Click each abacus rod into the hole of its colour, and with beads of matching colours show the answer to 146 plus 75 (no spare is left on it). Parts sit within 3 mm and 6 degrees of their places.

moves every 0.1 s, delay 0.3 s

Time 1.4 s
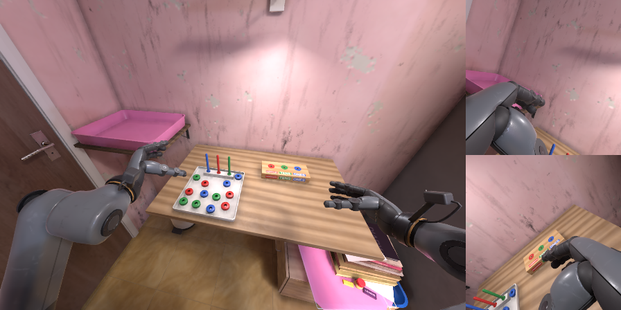C535 R568586322421532553561529574096t517487622i529606624m506607625r482607621e595600197 L455568340559542569562530428096t517513622i529394624m506393625r482393621e406619237

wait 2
Rr501490501
Rr504458495
Rr505437468
Rr503450449
Rr501478455
hold
Rr500500492
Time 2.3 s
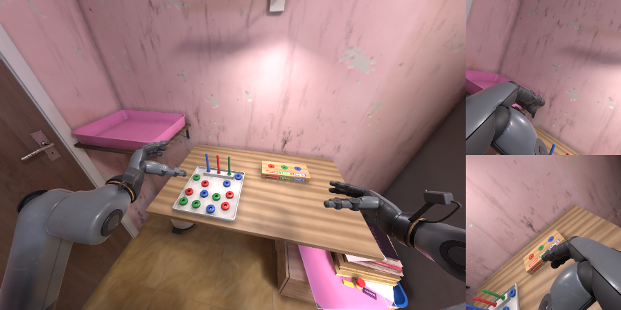C535 R568586322421532553561529574096t517487622i529606624m506607625r487550602e595600197 L455568340559542569562530428096t517513622i529394624m506393625r482393621e406619237

hold
R495500505500499498500t500506502i499494501m500494500
R488501512501497495500t500511502i499489501m500488500
R479503522501495491500t500512501i499489501m500488500
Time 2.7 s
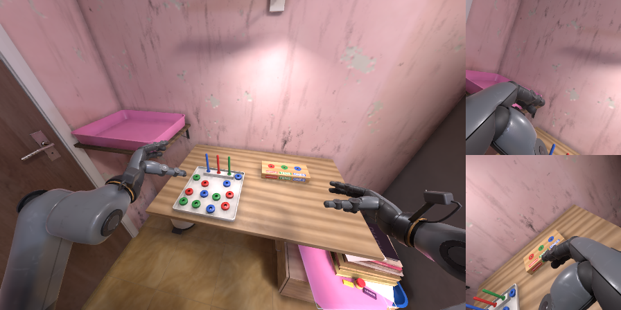C535 R568586322421532553561529574096t517487622i529606624m506607625r487540568e595600197 L455568340559542569562530428096t517513622i529394624m506393625r482393621e406619237

R471504531501494487500t500512500i499488500m500488500
R466504536502493485500t500510500i499488500m500488500
R464505538502492484500t500512500i499489500m500488500
R463505538502492484500t500513500i499489500m500488500e520491572
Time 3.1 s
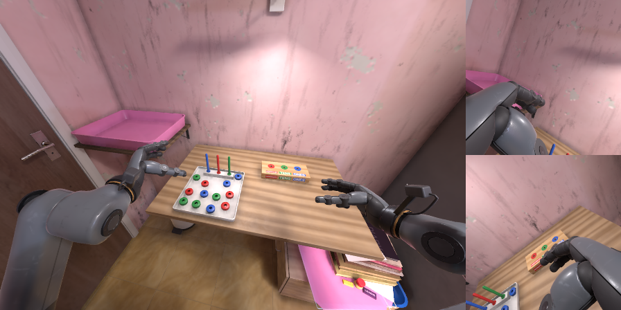C535 R561587329422539549559522577079t517499624i528594625m506595625r487540567e605599211 L455568340559542569562530428096t517513622i529394624m506393625r482393621e406619237

R462504538502492484500t500511500i499488500m500488500e513489573
R462505538502492484500t500510500i499488500m500488500e506486572
R462506538502492484500t500509500i499494500m500495500e497486570
R462506538502492484500t500499500i500499500m500498500e488489567
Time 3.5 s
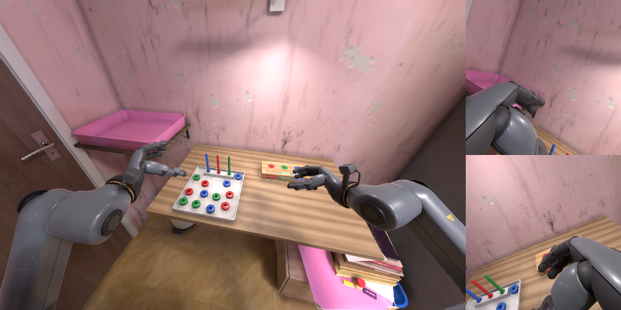C535 R546590346428556541553506585049t517513624i526579625m506580625r487540567e615595241 L455568340559542569562530428096t517513622i529394624m506393625r482393621e406619237

R462506538501492484500t501513497i499491498m500492498r500500499e480492564
R462506537501492484500t500502500i500498500m500497500r500500499e474495559
R461507537502491484500t500510498i500494499m500495499e469496553
R461508537502491484500t499498501i500503501m500502501r500500501e465496548
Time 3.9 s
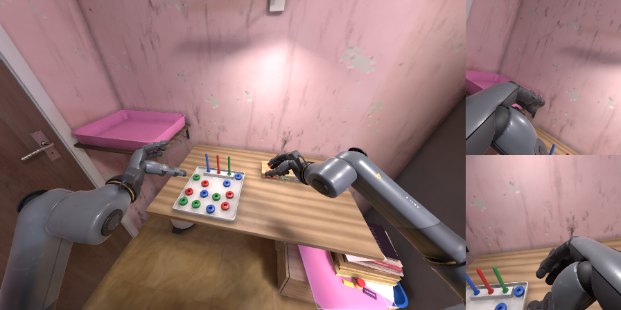C535 R529593362439571534542493591034t517520624i526571625m506572625r487540567e611590270 L455568340559542569562530428096t517513622i529394624m506393625r482393621e406619237

R460508537502491484500e461494545
R460509537502491484500t500496501e460492541
R460510537502492484500e457491537
R459511537502492484500e454489534
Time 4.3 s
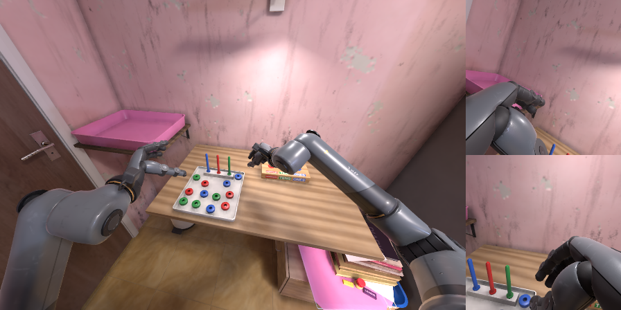C535 R514597379454584529526482595023t517527623i525567625m506567624r487540567e596588292 L455568340559542569562530428096t517513622i529394624m506393625r482393621e406619237

R459512536502491484500e452487530
R460512535502491484500
R461513533502491485500e452478522
R468512526502493488500e460475517
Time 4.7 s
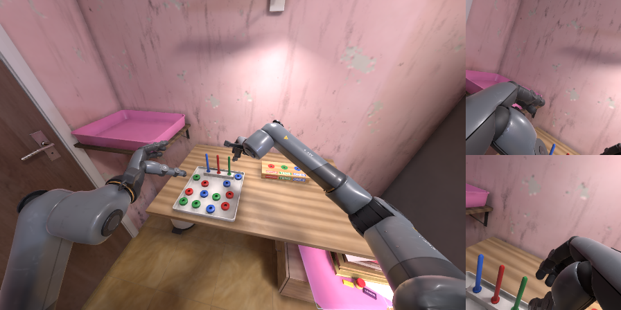C535 R498601395472592526509476597027t517525624i525569625m506569625r487540567e576583307 L455568340559542569562530428096t517513622i529394624m506393625r482393621e406619237

R477509518502495492500e471478511
R487505510501497495500e482485506
hold
hold
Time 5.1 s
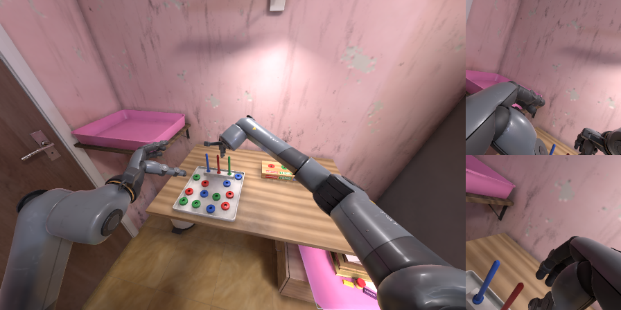C535 R484607408489596526493473596027t517525624i525569625m506569625r487540567e560573315 L455568340559542569562530428096t517513622i529394624m506393625r482393621e406619237

R499500499
hold
R496506499
R492515497
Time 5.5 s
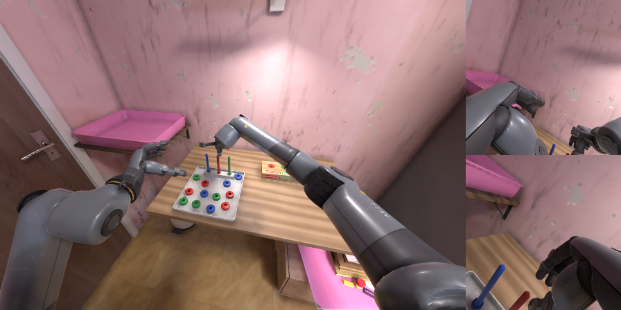C535 R482607410491596526491473596027t517525624i525569625m506569625r487540567e557571316 L455568340559542569562530428096t517513622i529394624m506393625r482393621e406619237

R491521497
R494521499e496501499
R498515499e498497501
R500506499
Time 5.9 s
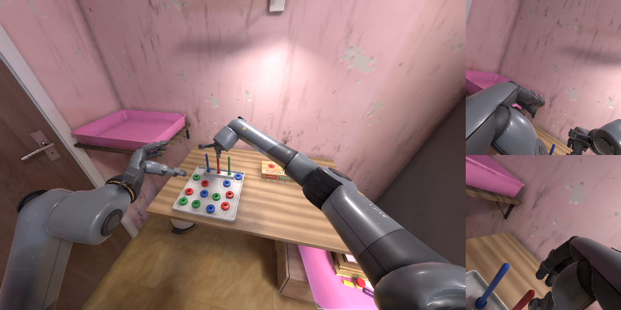C535 R480612410491596526490473596027t517525624i525569625m506569625r487540567e555573315 L455568340559542569562530428096t517513622i529394624m506393625r482393621e406619237

hold
hold
Rt500502500i500498500m500499500
Rt500506500i499493500m500495500
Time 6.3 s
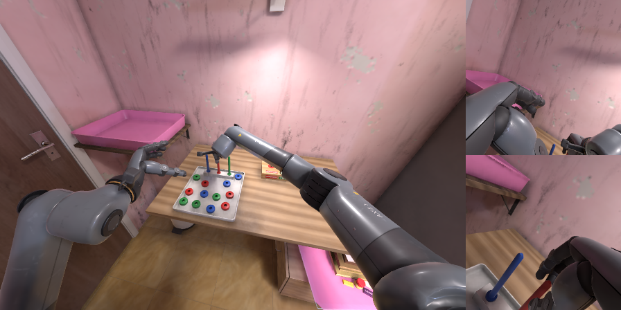C535 R479617409491596526490473596027t517525624i525569625m506569625r487540567e555572315 L455568340559542569562530428096t517513622i529394624m506393625r482393621e406619237

hold
Rt500505500i499493500m500495500
Rt500504500i499493500m500495500
Rt500504500i499493500m500495500
Rt500504500i499492499m500494500
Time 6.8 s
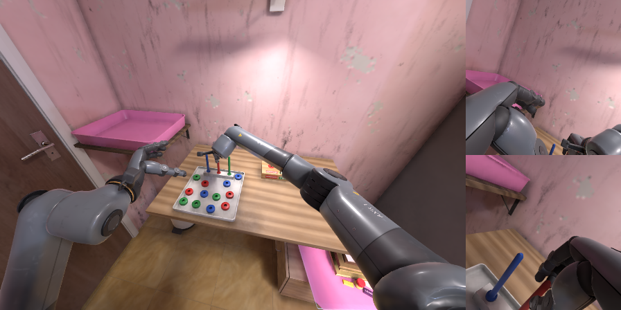C535 R479617409491596526490473596017t517530624i525562625m506564625r487540567e555572315 L455568340559542569562530428096t517513622i529394624m506393625r482393621e406619237

Rt500505500m500494500
Rt500505500m500494500
Rt500506498i500497499m500497498r500500499
Rt502517493i499491496m500493495r500500497
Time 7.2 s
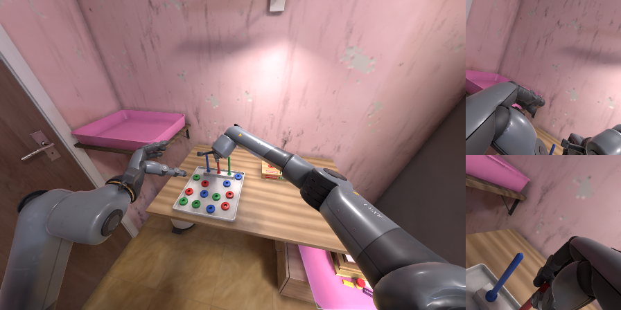C535 R479617409491596526490473596005t517534624i524554625m506558625r487540567e555572315 L455568340559542569562530428096t517513622i529394624m506393625r482393621e406619237

Rt503525489i499487495m500488493
Rt502519492i499491496m500490494r500500497
R500493500m500488494r500500497
R500482500t501517493i500496498r500500497
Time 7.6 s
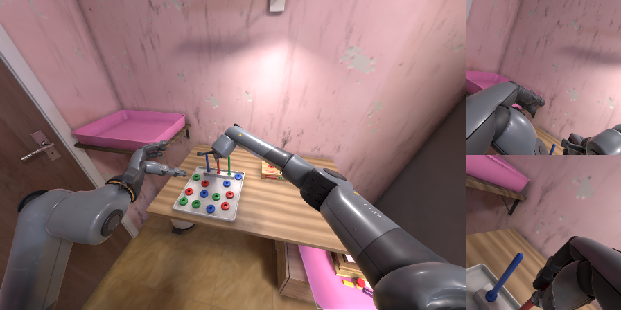C535 R479617409491596526490473596000t518537623i524551624m506557625r487540565e555572315 L455568340559542569562530428096t517513622i529394624m506393625r482393621e406619237

R503475502r500500497
R508474506
R518479513500503500500i499493497r500500497
R531487520499506500500
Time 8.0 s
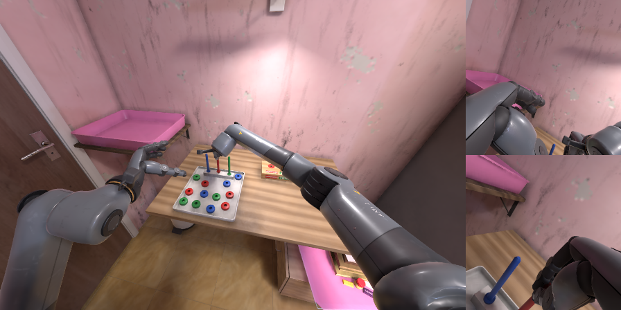C535 R479612409491596526490473596000t518538622i524548623m506557624r487540561e556570316 L455568340559542569562530428096t517513622i529394624m506393625r482393621e406619237

R543493522499508500500
R549493519499508500500r500501499
R552494513499508500500
R553495507499509500500e526501495
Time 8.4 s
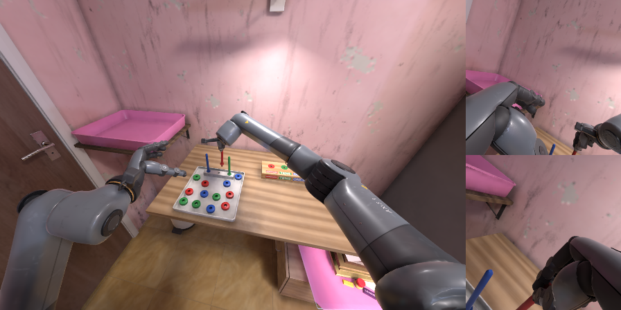C535 R490604416492596526496474596000t517538622i524548623m506557625r487540558e559566317 L455568340559542569562530428096t517513622i529394624m506393625r482393621e406619237

R553496503499509500500t501517494r500501499
R553498499499509500500
R554499497499509500500
R554499496499508500500
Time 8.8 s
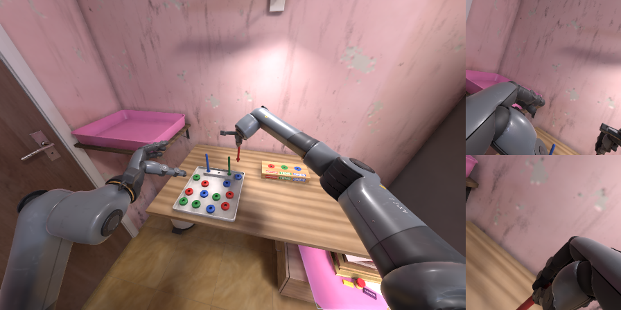C535 R512602421496597525509475596000t517538623i524548623m506557625r487541558e570565315 L455568340559542569562530428096t517513622i529394624m506393625r482393621e406619237

R552501497498508500500
R550504498498508500500
R541506499499507500500
R528506501500505499500e509504494
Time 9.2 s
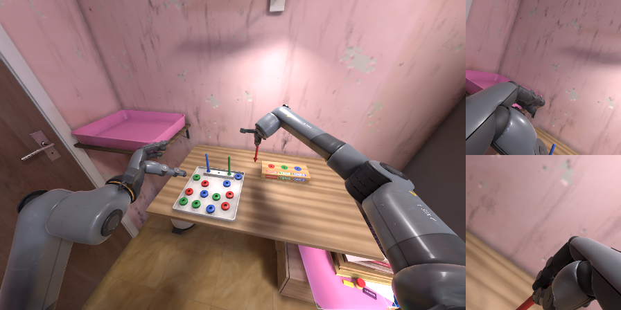C535 R536601420499597525521476595000t517538623i524548623m506557625r487542557e583564310 L455568340560542569562530428096t517513622i529394624m506393625r482393621e406619237

R515505501
R505502500499501500500
R501500500
hold
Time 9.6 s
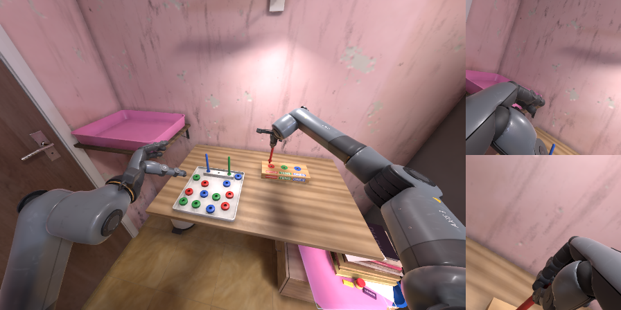C535 R552604420501597523530477593000t517538623i524548623m506557625r487542557e588565307 L455568340559542569562530428096t517513622i529394624m506393625r482393621e406619237

hold
R498503501500500499500
R496507501498500497500
R497509502498500497500
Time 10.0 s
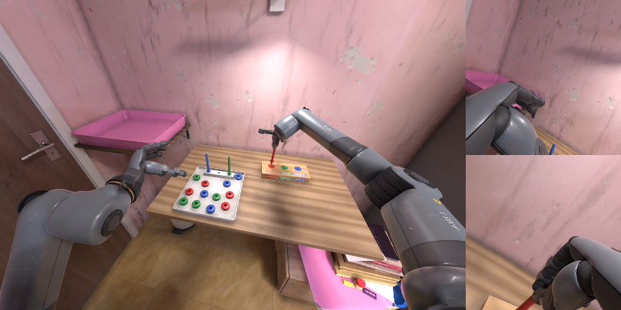C535 R553604420501597523530478593000t517538623i524548623m506557625r487542557e588565307 L455568340559542569562530428096t517513622i529394624m506393625r482393621e406619237

R500508502
R502507502
R502507502
R501508501
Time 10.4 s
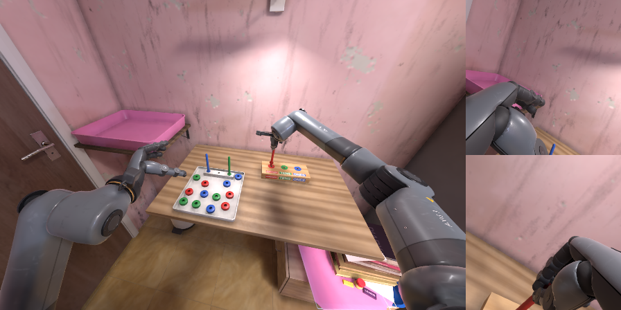C535 R552608420504598521530479593000t517538623i524548623m506557625r487542557e586566308 L455568340559542569562530428096t517513622i529394624m506393625r482393621e406619236

R499509499
R499509499
R500509499
R500507500
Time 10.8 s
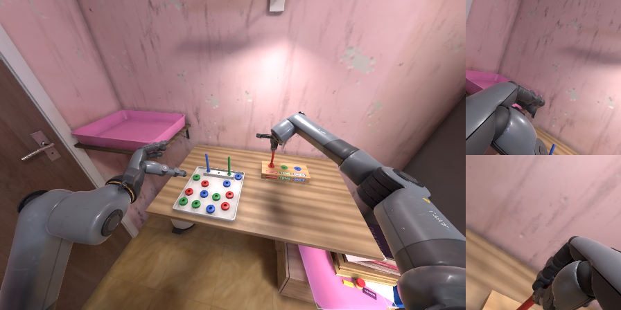C535 R552611421504598521530479593000t517538623i524548623m506557625r487542557e585567308 L455568340559542569562530428096t517513622i529394624m506393625r482393621e406619236

R500504500
Rt502519492i499491496m500487494r500501500
Rt502522491i499489495m500485493
Rt503525489i499488494m500484492
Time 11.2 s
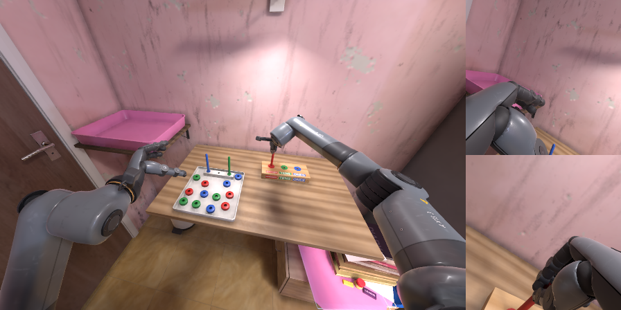C535 R552613421504598521530479593000t517538623i524548623m506557625r487542557e585568309 L455568341559542569562530428096t517513622i529394624m506393625r482393621e406619237

R501509500i499490495
R501518500
R501521500
Rt504525488m500485493
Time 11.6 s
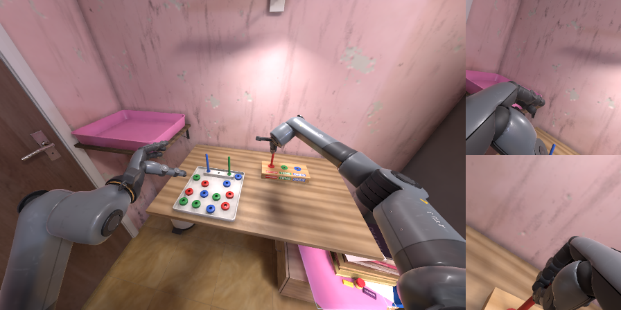C535 R552613421504598522530478593000t517538623i523546622m506557624r486543557e585568309 L455568341559542569562530428096t517513622i529394624m506393625r482393621e406619237

R499515501
R500507501
R500504502
R500504501
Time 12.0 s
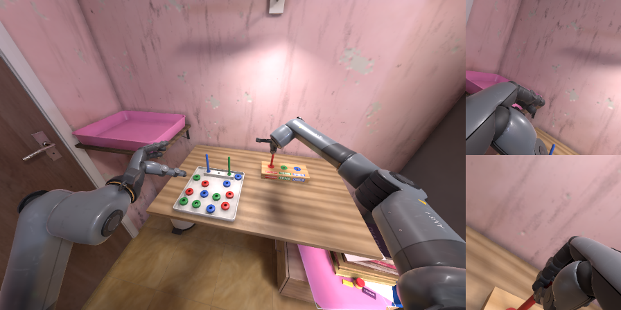C535 R552614421504597522530477593000t517541622i524547623m506559625r486543557e585568309 L455568341559542569562530428096t517513622i529394624m506393625r482393621e406619238

hold
hold
R500504501
R500503501
R500502501
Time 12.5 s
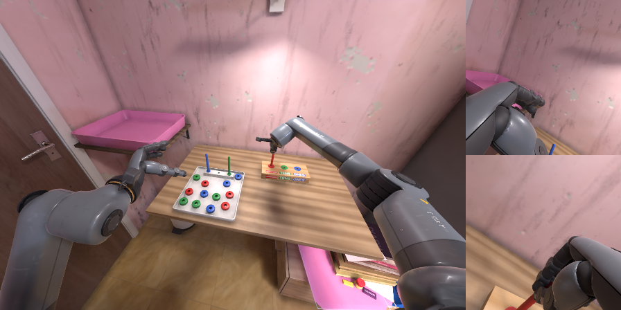C535 R552614421504598521530479593000t516540622i524548623m506559625r486543557e585568308 L455568341559542569562530428096t517513622i529394624m506393625r482393621e406619237

R500501501
R500499500
hold
R499498501t503521490i499492496m500485493
Rt503517493i500494497m500487494r500500499
Rt503518493
Rt503521491i499493497m500486493
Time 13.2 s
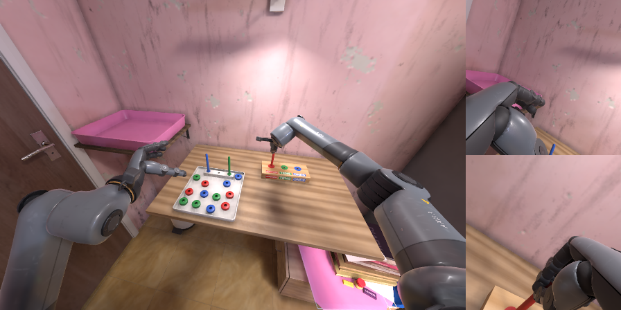C535 R553614420504598521530479593000t517540622i523547623m506559625r486543557e585567308 L455568340559542569562530428096t517513622i529394624m506393625r482393621e406619237

R500499500t503517493i500494497m500489495
R500500500t501506498i500498499m500496498
R500501499t500499500i500501500m500501500
Rt500499500m500501500
Rt500498500i500502500m500501500
Rt500498500i500503500m500501500
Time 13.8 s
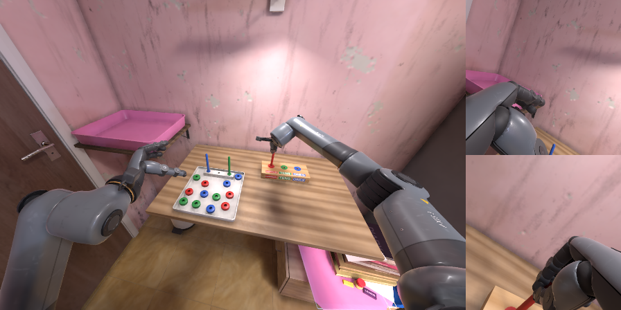C535 R552614420504598521530479593000t517539622i524547623m506560625r486543556e585568308 L455568340559542569562530428096t517513622i529394624m506393625r482393621e406619237

Rt500494500i501509500m500504499r500499502
R501500500t500488501i502521502m500510499r500499505
R501498500t500490501i502524501m500510499r500499505
R500490500i501516501m500504500r500499505
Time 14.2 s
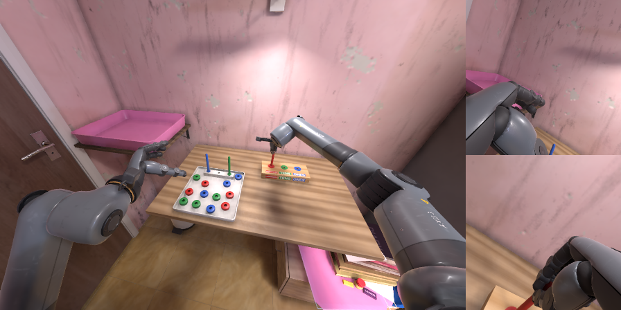C535 R552614420504598521530479593005t517535622i524551622m506563625r486543556e585568308 L455568340559542569562530428096t517513622i529394624m506393625r482393621e406619237

R499481500i500503501m500499500r500499505
R495473499500498500500t500499500i500497501r500499505
R490470497501496500500t500499500
R478475494501494501500
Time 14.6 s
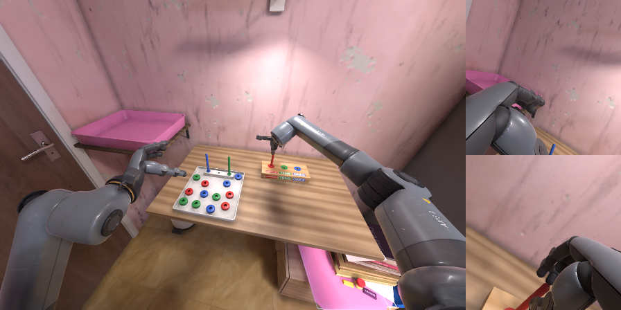C535 R552610420504598521530479593029t517526623i526573624m506570625r487541563e586566308 L455568340559542569562530428096t517513622i529394624m506393625r482393621e406619236

R466484490501493501500r500500501e497500502
R456494488501493501500
R453500488502493501500
R452504488502492500500
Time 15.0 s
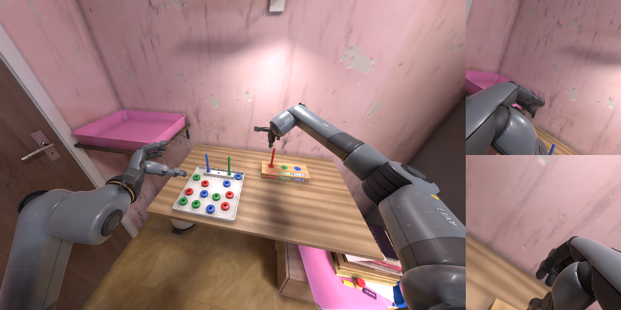C535 R543599418501597522522478595028t517525623i526569625m506569625r487540566e586563309 L455568340559542569562530428096t517513622i529394624m506393625r482393621e406619237

R453506487502492501500
R453508488502492501500
R453510488501492501500
R455511488501492501500e482511505
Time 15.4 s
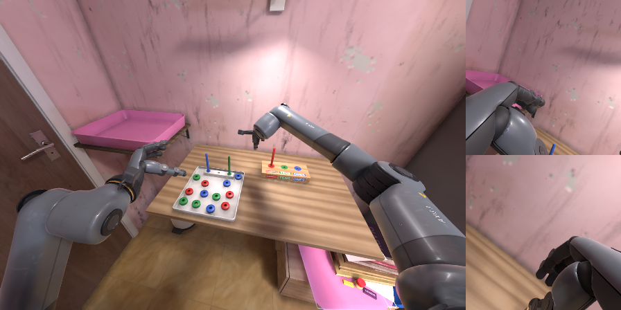C535 R522600413498597525511475596028t517525623i526569625m506569625r487540567e581565311 L455568340559542569562530428096t517513622i529394624m506393625r482393621e406619237

R460511490502493501500
R471510492501495501500
R481508495501496500500
R491504498
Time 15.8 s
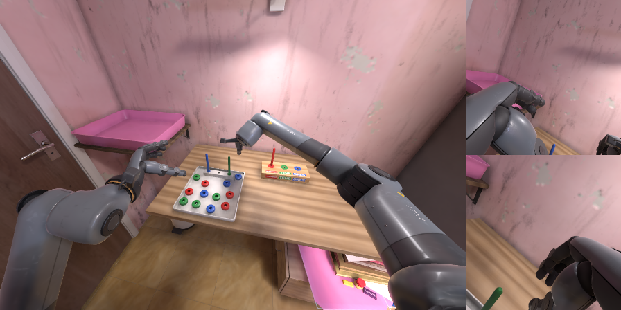C535 R502605408494596527500473596028t517525623i526569625m506569625r487540567e574569313 L455568340559542569562530428096t517513622i529394624m506393625r482393621e406619237

R498501499
hold
hold
R495509500
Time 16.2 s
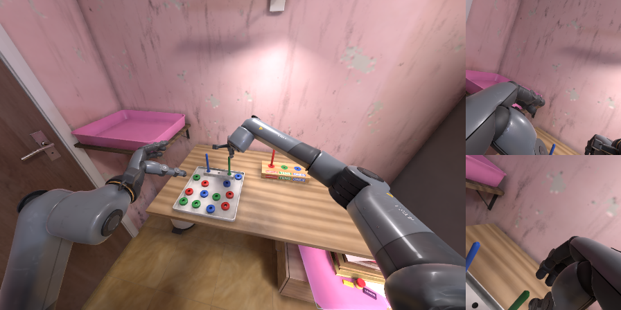C535 R497607407493596528497472596028t517525623i526569625m506569625r487540567e572570313 L455568340559542569562530428096t517513622i529394624m506393625r482393621e406619237

R490519500
R491523500
R495520500
R498511499500500501500
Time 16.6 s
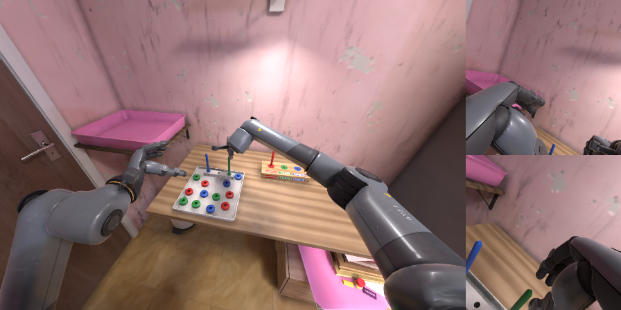C535 R495611407493596528497472596028t517525623i526569625m506569625r487540567e570571314 L455568340559542569562530428096t517513622i529394624m506393625r482393621e406619237

hold
R501500500
hold
Rt500502500i500497500m500497500
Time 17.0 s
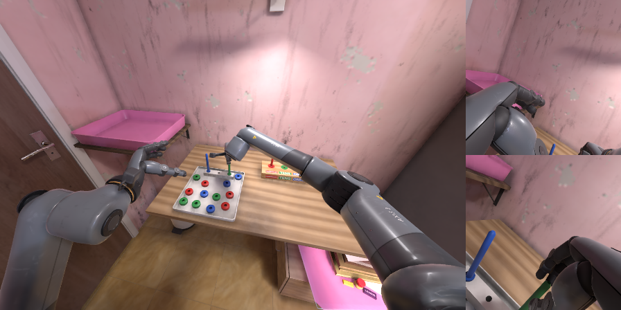C535 R494617406492596527497472596028t517525623i526569625m506569625r487540567e568573313 L455568340559542569562530428096t517513622i529394624m506393625r482393621e406619237

Rt500504500i500495500m500495500
Ri500495500m500495500
Rt500504500i499495500m500495500
Rt500503500i499495500m500495500
Rt500503500i499494500m500495500
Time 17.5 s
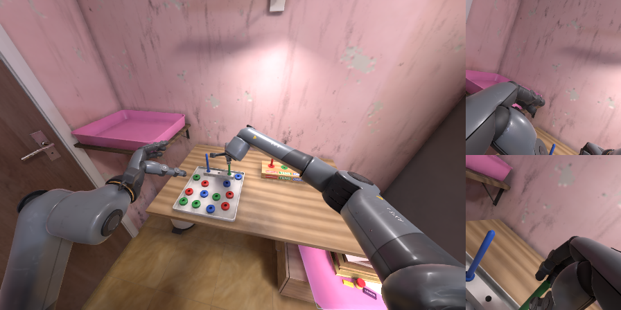C535 R494617407492596527497472596020t517528623i525565625m506565625r487540567e569573313 L455568340559542569562530428096t517513622i529394624m506393625r482393621e406619237

Rt500503500i499494500m500495500
Rt500504500i499494500m500495500
Rt500504500i499494500m500495500
Rt500504501i500495500m500494500
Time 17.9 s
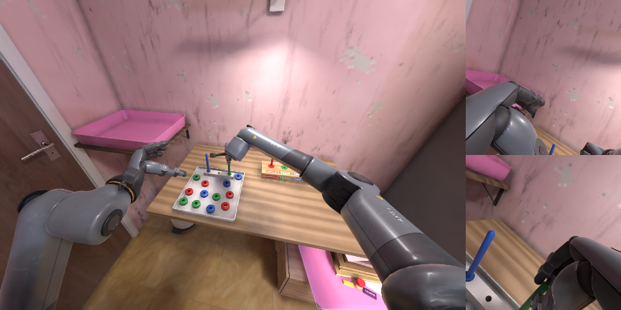C535 R494617407492596527497472596010t517531623i524558625m506559625r487540567e569573313 L455568340559542569562530428096t517513622i529394624m506393625r482393621e406619237

Rt500504499i500496499m500497499
Rt502516494i499492496m500493496r500500498
Rt503526489i499487494m500489493r500500497
Rt503528487i499486493m500487492
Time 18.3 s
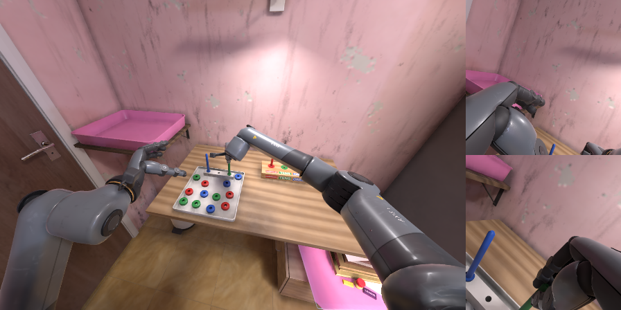C535 R494617407492596528497472596004t517533624i524554626m506555626r487540567e569573313 L455568340559542569562530428096t517513622i529394624m506393625r482393621e406619237

R500498500t503528487i499485493m500486492r500500497
R500490500t503527488i499485494r500500497
R501481500i499486494m500485492r500500497
R504475500t502522491i499488495m500487494r500500497
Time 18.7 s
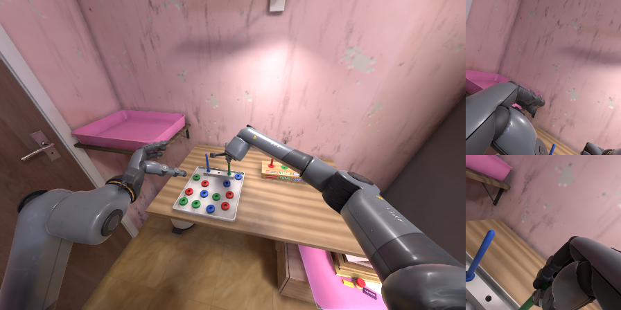C535 R494617407492596527497472596000t517537623i524552624m506555624r487540563e569573313 L455568340559542569562530428096t517513622i529394624m506393625r482393621e406619237

R510474501500501500500
R523481502499504500500m500487493r500501497
R536489504499506500500e519496495
R545493504499507500500e524498492
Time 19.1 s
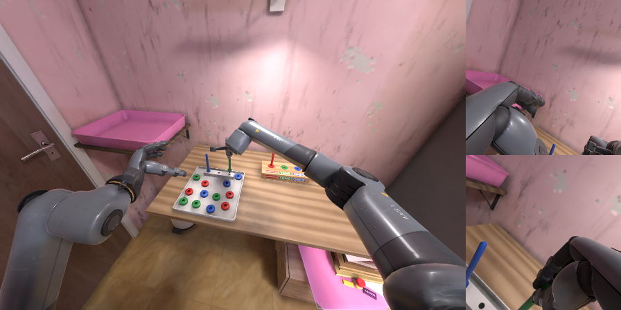C535 R496607407492596528498472596000t517536623i524552625m506555625r487541560e571569314 L455568340559542569562530428096t517513622i529394624m506393625r482393621e406619237

R549495502499508500500r500501499e526498490
R550495500499508500500e527498488
R549497499498508500500
R549498498499508500500
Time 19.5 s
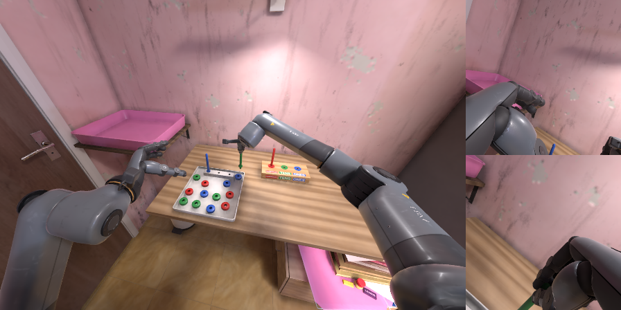C535 R514603408495596527508473596000t517536623i524552625m506554625r487542557e581567310 L455568340559542569562530428096t517513622i529394624m506393625r482393621e406619236

R550498498499508500500
R550499498499508500500
R550500500499508500500
R549502504498508499500
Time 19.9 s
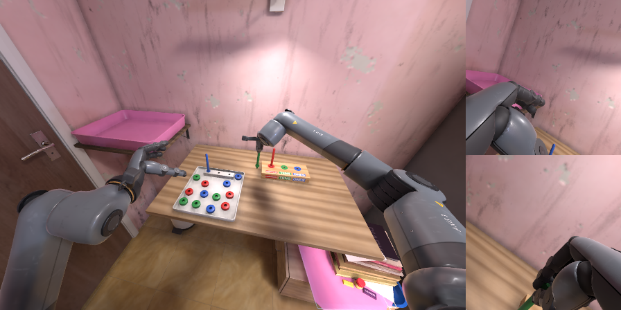C535 R536602407498597526520475595000t517536623i524552625m506554625r487542557e592566304 L455568340560542569562530428096t517513622i529394624m506393625r482393621e406619237

R547503509498508499500
R543505515499508500500
R537506520499507500500
R525506520499505500500
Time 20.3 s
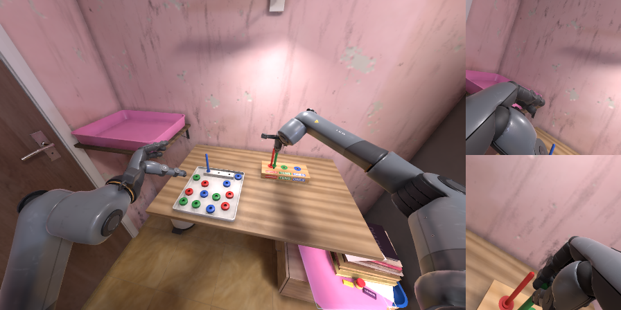C535 R558603409502597524531477592000t517536623i524552625m506554625r487542557e599563300 L455568340559542569562530428096t517513622i529394624m506393625r482393621e406619237

R513505516500504500500t502526489i499487494m500486492r500501499
R504502509t503527488i499486494m500485492
R501500502
hold
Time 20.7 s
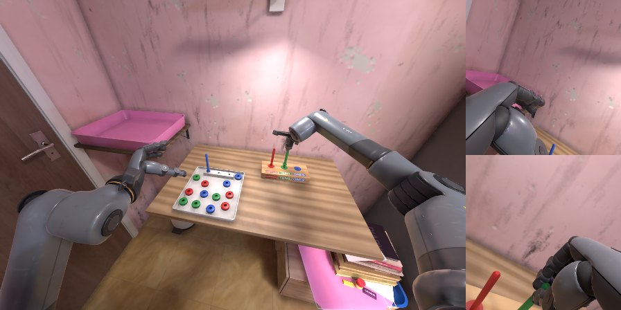C535 R570606417503597522539479590000t517536623i524552624m506554625r486543557e596564302 L455568340559542569562530428096t517513622i529394624m506393625r482393621e406619236

hold
R499502500
R499504500
R500505500
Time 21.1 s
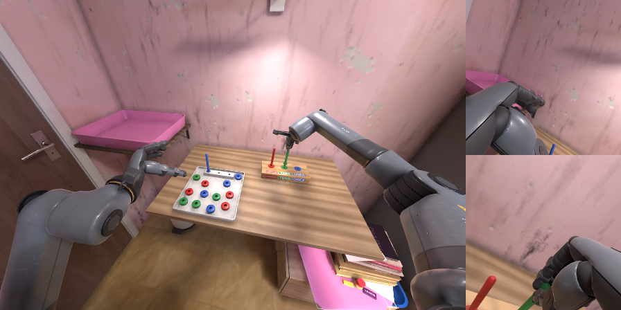C535 R570605417503597523539478589000t517536623i524552625m506554625r486543556e595564302 L455568340559542569562530428096t517513622i529394624m506393625r482393621e406619237

R502506501
R502507502
R502508502
R501508500
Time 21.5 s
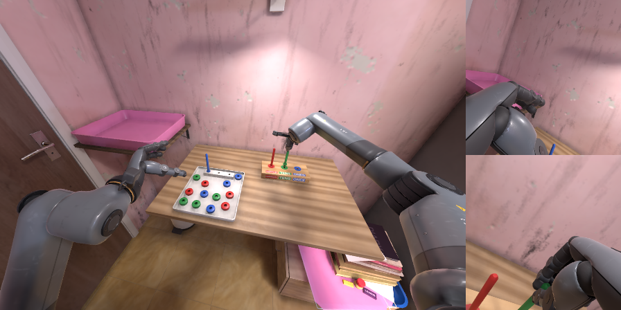C535 R571608418503597523539478589000t517536623i524552625m506554625r486543556e595565302 L455568340559542569562530428096t517513622i529394624m506393625r482393621e406619237

R499508499
R499509499
R499509500
R500506500
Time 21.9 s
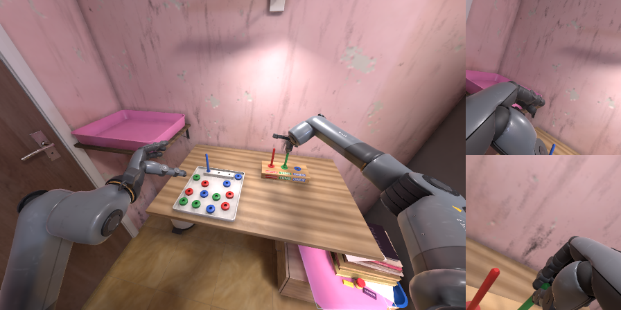C535 R571611418503597522539478589000t517536623i524552625m506554625r486543556e595566302 L455568340559542569562530428096t517513622i529394624m506393625r482393621e406619237

hold
hold
hold
R500514500
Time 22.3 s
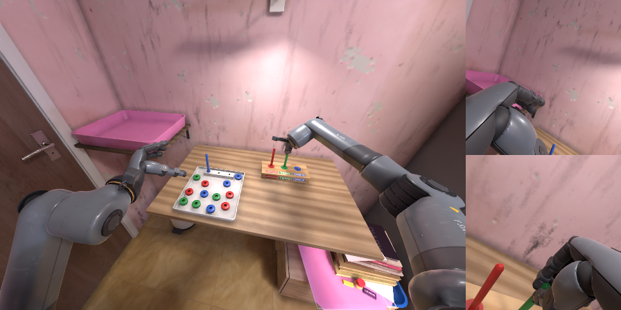C535 R571613418503597523539477589000t517537623i524552625m506555625r486543556e595567303 L455568341559542569562530428096t517513622i529394624m506393625r482393621e406619237

R500521500
R501522499
R502520500
R501512501e499506500
R501506501
